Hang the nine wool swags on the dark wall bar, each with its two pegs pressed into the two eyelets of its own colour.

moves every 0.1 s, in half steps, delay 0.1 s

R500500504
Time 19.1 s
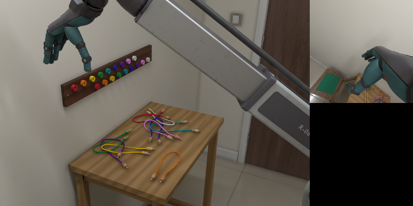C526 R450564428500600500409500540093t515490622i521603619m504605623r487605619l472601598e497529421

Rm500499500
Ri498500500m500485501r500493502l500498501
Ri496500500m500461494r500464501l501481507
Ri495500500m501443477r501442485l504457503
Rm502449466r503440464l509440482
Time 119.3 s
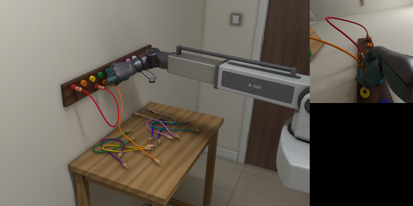C526 R451634572428567518448466421000t518535604i519561605m507532570r492529564l483531556e520608572

R494500505i501491496
Rt500509495i501490494
Rt500511494i502488493
Rt501513493i503487493
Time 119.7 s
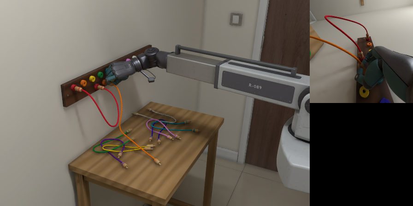C526 R451633573428567518448466421000t519535604i519560604m507532570r492529564l483531556e519608573

Rt501514492i503486492
R495502502t501516490i503485491
hold
hold
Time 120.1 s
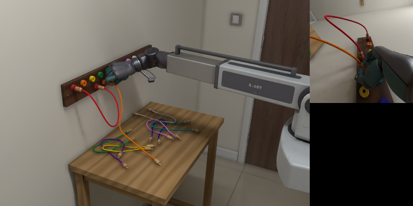C526 R451633573428567519448466421000t519535604i519559603m507532569r492529564l483531556e519608573

hold
hold
hold
R492504506501500502500t501519487i503483488m500500501r499500499l501500501
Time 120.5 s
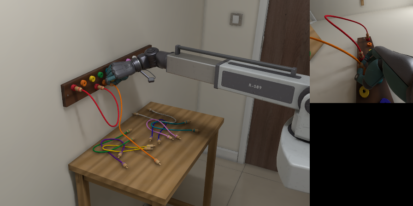C526 R450634573428567519448466421000t519535604i520559603m507532569r492529564l483531556e519608573

R486504508t502527479i505476480
R484504509t503528478i506475479
R483504512500502500500t503529477i506475478r500500499
R482504513l500500501
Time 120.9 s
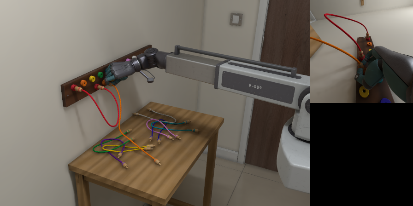C526 R450634573427566519449466421000t519535604i519559603m507532570r492529564l483531556e518608573

R480504513
hold
hold
hold
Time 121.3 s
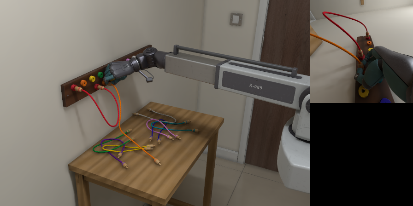C526 R448633574427566519449466421000t521535604i519559602m507532570r492529564l483531556e517608574

R496506506
R503506501
R504506500
hold
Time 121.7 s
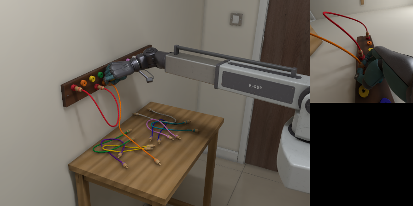C526 R449633574427566519448466421000t520536605i519559603m507532570r492529564l483531556e518608573

hold
Rt502526480i506476480
R499504503t501513492i503487493
Rt501500500i500501500r500500499
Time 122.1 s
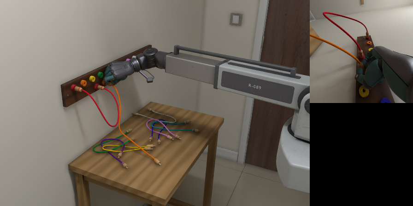C526 R449634574427566519448466422000t519536605i519560603m507532570r492529564l483531556e518608573

R503502501t500499500r500500499
R516492493i500501500r499500500
R538480481t500499500r499500500
R559474465500502500500t501498500i500501500r500500499
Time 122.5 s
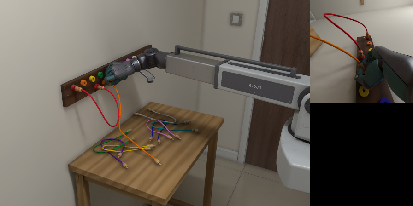C526 R450633573427566519448466422000t519535605i518562604m507532570r492529564l483531556e519608572

R572476450500506500500t500494500i499505501m500500503r500500503l500500502
R582488439500508500500t499492500i499508501m500500507r500501505l500500504
R584500434500508500500i499506501m500502511r500501506l500500509
R580510434500506500500t498497499m500502507
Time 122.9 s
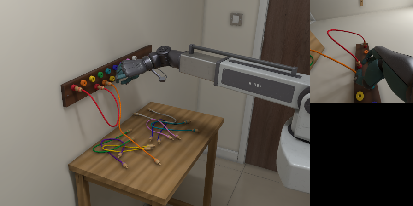C526 R465629564428566522445466423005t519529605i518566605m507532573r492529567l482531558e534604561

R568518437499506498500m499503509r500500506l500501508
R556522444m500501503r499500505l500501506
R546522455500502500500m500501503l500501505
R526516475m500501503r500501502
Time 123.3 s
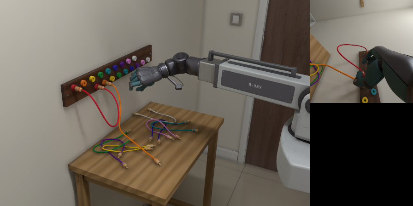C526 R480632550429566525442466426011t517526604i517569605m506535584r492530575l482531568e550607546

Rr500501502
Rm500501502r500501501
R499500503
B500499500
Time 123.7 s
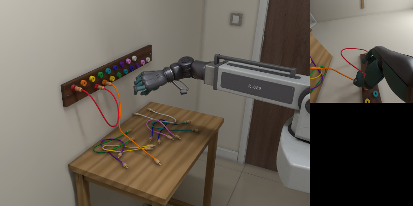C526 R483634547429566526442466426011t517526604i517569605m506536586r492531578l482532570e554608542

B504492500
B511479500
B519465500
B524456501
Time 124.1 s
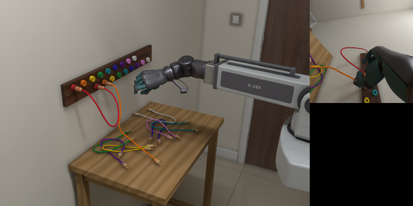C526 R483634552429566526442466426011t517526604i517569605m507536586r491531578l482532570e553608551

B525453501
B522458500
B516469500
B508484500
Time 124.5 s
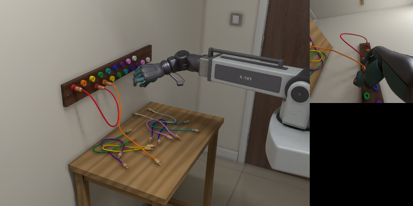C526 R481634573429566525442466426011t517526604i517569605m507536586r491531578l482532570e552608567

hold
hold
hold
hold
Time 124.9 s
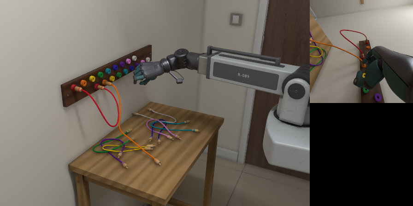C526 R481634576429566525442466426011t517526604i517569605m507536586r491531578l482532570e552608571

hold
hold
hold
R505516487497500493500
